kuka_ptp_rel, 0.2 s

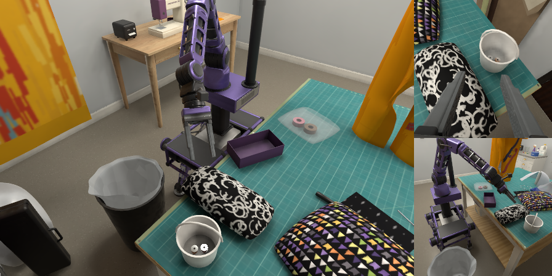R joints -17 29 14 91 33 19 124, 595 384 217, 46 57 -68, 82 -57 7, 50. Torso joints 45. Camera 997 726 730, -59 -48 -65, -63 78 0

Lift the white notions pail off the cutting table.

PTP_REL {A1 -8.54, A2 6.03, A3 -7.28, A4 -7.14, A5 -3.37, A6 0.17, A7 7.30}
